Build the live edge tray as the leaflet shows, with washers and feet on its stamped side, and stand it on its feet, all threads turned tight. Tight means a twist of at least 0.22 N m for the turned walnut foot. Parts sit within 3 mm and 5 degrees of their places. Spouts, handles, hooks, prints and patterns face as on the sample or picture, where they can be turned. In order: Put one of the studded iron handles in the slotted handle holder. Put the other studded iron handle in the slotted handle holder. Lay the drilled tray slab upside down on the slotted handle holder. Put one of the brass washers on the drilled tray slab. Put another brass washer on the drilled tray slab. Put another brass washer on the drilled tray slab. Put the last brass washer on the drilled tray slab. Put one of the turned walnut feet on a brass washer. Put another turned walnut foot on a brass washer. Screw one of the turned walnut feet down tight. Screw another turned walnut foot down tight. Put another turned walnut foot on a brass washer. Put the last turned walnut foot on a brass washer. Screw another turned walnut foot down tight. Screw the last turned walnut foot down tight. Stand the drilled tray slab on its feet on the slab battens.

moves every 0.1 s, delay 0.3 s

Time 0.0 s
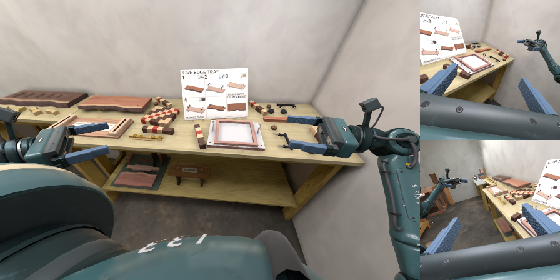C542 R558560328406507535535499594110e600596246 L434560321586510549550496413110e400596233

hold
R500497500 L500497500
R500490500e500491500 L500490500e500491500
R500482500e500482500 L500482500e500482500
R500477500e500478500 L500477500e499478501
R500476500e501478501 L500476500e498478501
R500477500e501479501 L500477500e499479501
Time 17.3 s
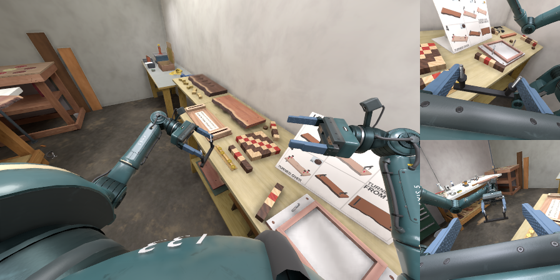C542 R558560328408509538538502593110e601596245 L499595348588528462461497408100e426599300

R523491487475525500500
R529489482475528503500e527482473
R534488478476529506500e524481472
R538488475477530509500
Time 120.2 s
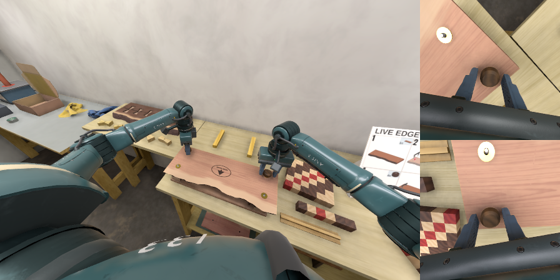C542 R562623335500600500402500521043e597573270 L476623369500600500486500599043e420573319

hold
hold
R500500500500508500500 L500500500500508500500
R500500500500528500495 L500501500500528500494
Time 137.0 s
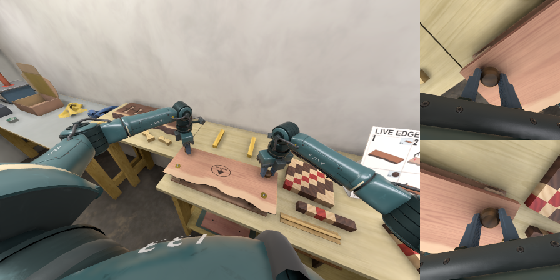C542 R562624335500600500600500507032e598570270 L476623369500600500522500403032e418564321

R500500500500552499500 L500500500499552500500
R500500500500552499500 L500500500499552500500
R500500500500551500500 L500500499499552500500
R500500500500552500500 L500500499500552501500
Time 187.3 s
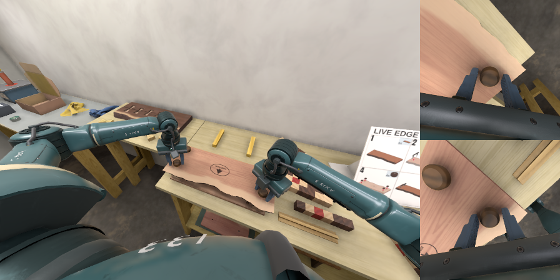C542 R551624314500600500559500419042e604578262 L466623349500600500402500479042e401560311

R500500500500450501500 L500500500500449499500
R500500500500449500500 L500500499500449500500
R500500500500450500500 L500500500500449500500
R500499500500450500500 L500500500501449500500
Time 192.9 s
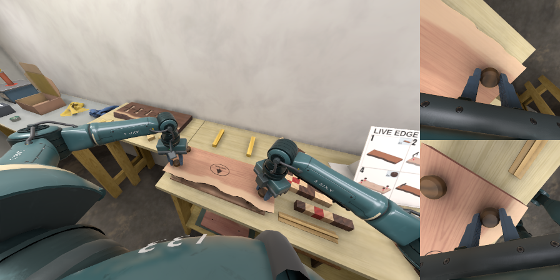C542 R551624314500600500527500404032e603578262 L466623349501600500400501507032e401560312

R499500500500519500500 L499500501500519501500
hold
hold
R499500500500500500500
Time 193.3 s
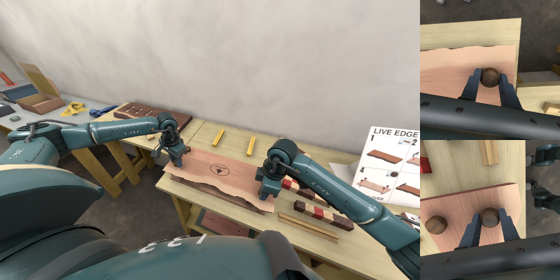C542 R551624314500600500463500407032e601583260 L466624349500600499425501566032e401559312

hold
R499500500500500500510 L499500501501500500510
hold
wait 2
R501501500500488500500 L501500500500488500500
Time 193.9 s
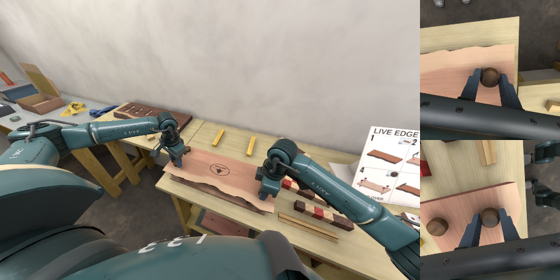C542 R551624314500600500462500408034e600583260 L466623349500600500426500567037e401559312

R501500500500467500500 L500500500500467500500
R501500500500453500500 L500500500500453500500
R500500500500450500500 L500500500500449500500
R500500500500449500500 L500500500500448500500
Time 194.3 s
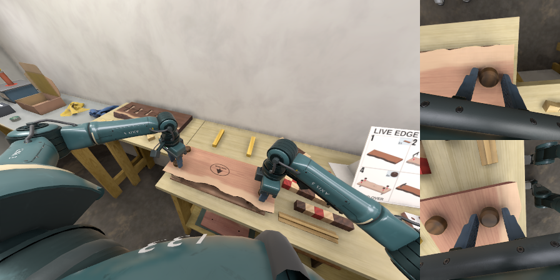C542 R551624314500600500469500405042e601583260 L466623349500600500421500562042e401559312

R500500500500448501500 L500500500501448500500
R500500500500449500500 L500500500501449500500
R501500500500449500500 L500500500500449499500
R500500500500448500500 L500501500500448499500e500500500
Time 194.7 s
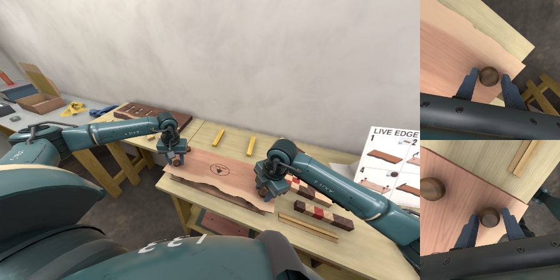C542 R551624314500600500541500409042e603578262 L466623349500600500400500491042e401560311

R500500500500448500500 L500500500500448500500
R500499500500448500500 L500500500500448500500
R501499500500448500500 L500500500501448500500
R500500500499449501500 L501500500501449500500
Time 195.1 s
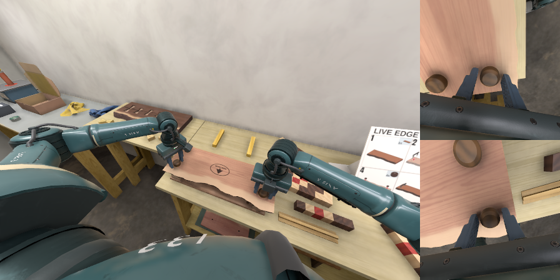C542 R551624314500600500594500465042e606573263 L466624349500600500436500423042e401561311

R500500500499448501500 L501500500500448500500
R500500501500448500500 L500500500500448500500
R500500500500449500500 L500500499500449500500
R500500500500449501500 L500500500501449500500
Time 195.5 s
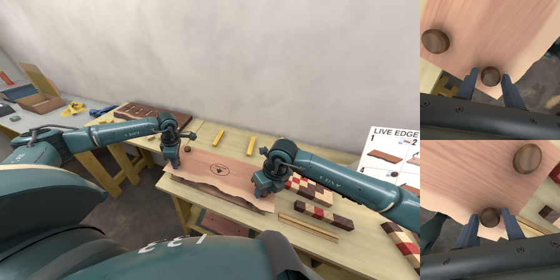C542 R551624314500600500591500541042e607568264 L466623349500600500509500400042e401562311

R500500500500448500500 L500500500501448500500
R500500500500449500500 L500500500500448500500
R500500500500448500500 L500500500500448500500e500500500
R500500500500448501500 L500500500501448500500
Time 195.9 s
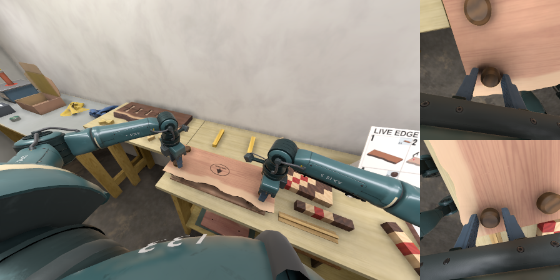C542 R551624314500600500535500594042e608564265 L466623349500600500577500436042e401564310

R500500500500449501500 L500500500501449500500
R501500500500448500500 L500500500500449500500
R500500500500448500500 L500500500500449500500
R499500500500449500500 L500500500500448500500
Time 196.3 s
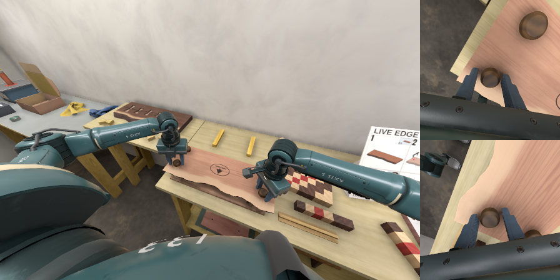C542 R551624314500600500458500591042e608561266 L466623349500600500600500510042e401565310

R500500500500449500500 L500501499500448500500
R500500500500448500500 L500500500501448500500
R500500500499448500500 L500500500501448500500
R500500500499460500500 L500500500500460500500
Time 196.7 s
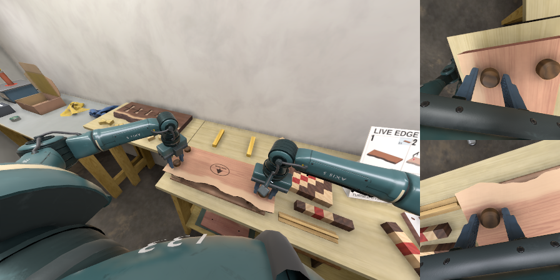C542 R551624314500600500406500534042e608558267 L466623349500600500563500577042e402567310

R500500500500481500500 L500500500500481500500
R500500500
hold
R500500500500500500485 L500500500500500500485
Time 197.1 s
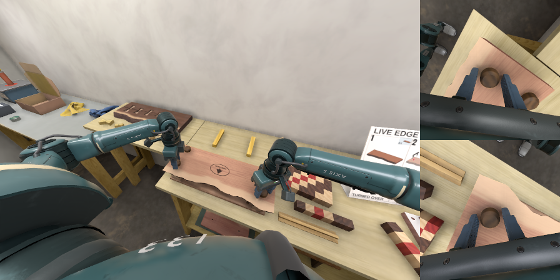C542 R551624314500600500407500464042e608556268 L466623349500600500497500600042e402569309

hold
hold
hold
hold
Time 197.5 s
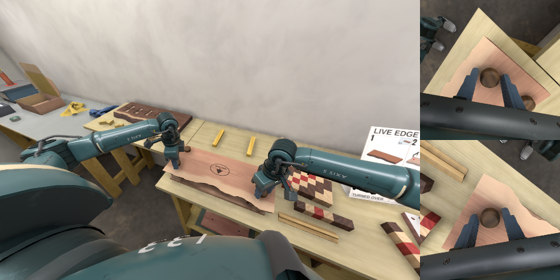C542 R551624314500600500408500460042e608555268 L466624349500600500492500600036e402569309

L500500500500500500495
R500500500500512500500 L500500500500512500500
R500500500500533500500 L500500500500533500500
R500500500500547500500 L500500500499547500500
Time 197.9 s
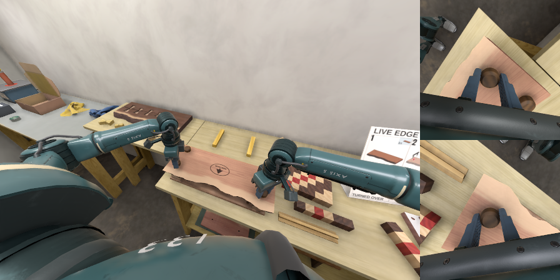C542 R551624314500600500408500460032e608555268 L466624349500600500492500600032e402569309

R500500500500551500500 L500500500499551500500
R500500500500552499500 L500500500499552500500
R500500500500551499500 L500500500500552500500
R500500500500551500500 L500500500500551500500
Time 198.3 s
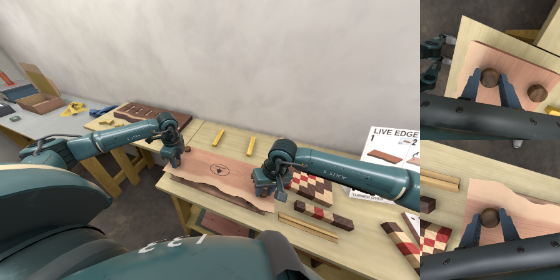C542 R551624314500600500400500501032e608557267 L466624349500600500534500594032e402568309

R500500500500552500500 L500500500499552501500e499492503
R500500500500552499500 L499500500500552501500
R500500500500552499500 L499500500500551500500
R500500500500552500500 L499500500499551501500
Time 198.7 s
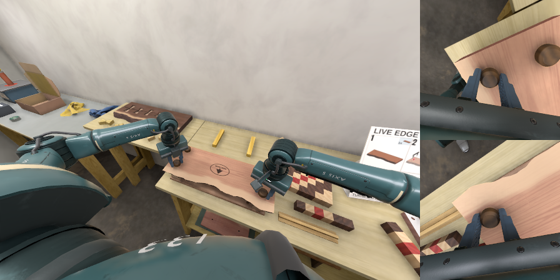C542 R551624314499600500430500572032e608560267 L466624349500600500591500542032e402566310

R500500500500551500500 L499500500499552501500
R500500500500551500500 L499500500500552500500
R500500500500552500500 L499500500500552500500
R500500500500552499500 L498500500500551501500
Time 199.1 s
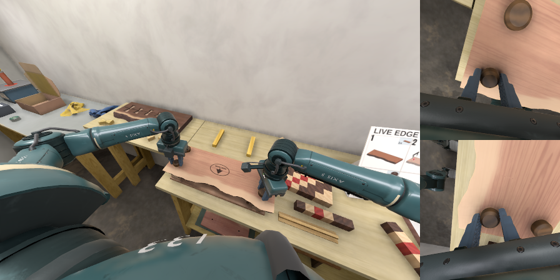C542 R551624314500600500502500600032e608563266 L466624349500600500594500466032e401564310

R500500500500552499500 L498500500500551501500
R500500500500552500500 L498500501500552501500
R500500500500552500500 L498500501500552501500
R500500500500552499500 L498500501500551501500
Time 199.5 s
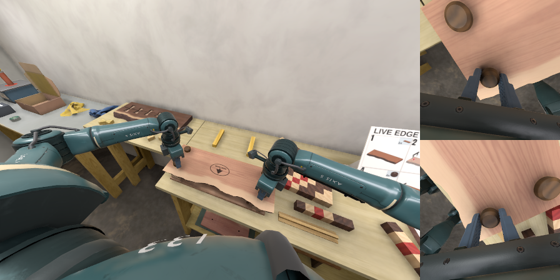C542 R551624314500600500572500569032e607567265 L466624349500600500542500409032e401563311

R500500500500551499500 L498500501500551501500
R500500500500552500500 L498500501499552501500
R500500500500552500500 L498500501499552501500
R499500500500551499500 L498500501500552501500
